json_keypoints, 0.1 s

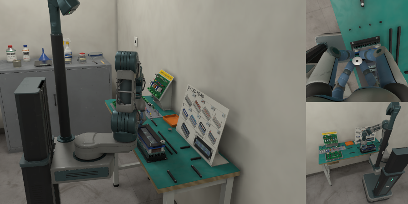R 318 254 99, 0 0 -100, 66 -76 0, 22, tips 0 -20 157, 21 0 157, 0 21 158, -20 0 157. Base. Camera 92 -1200 792, 20 91 -36, 98 -20 3
{"arm": {"points": [318.2, 254.2, 219.4, 304.5, 269.9, 99.4, 332.1, 238.0, 99.4], "thumb": [0.0, -20.3, 157.2], "index": [21.0, 0.0, 156.8], "middle": [0.0, 20.8, 157.6], "ring": [-20.3, 0.0, 157.3]}, "base": [0.0, 0.0, 0.000]}

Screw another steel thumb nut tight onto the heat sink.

{"arm": {"points": [318.1, 254.2, 219.3, 296.2, 261.9, 99.2, 340.5, 246.2, 99.4], "thumb": [0.0, -23.7, 156.3], "index": [24.1, 0.0, 155.8], "middle": [0.0, 22.1, 156.3], "ring": [-23.0, 0.0, 156.2]}, "base": [0.1, 0.0, 0.000]}
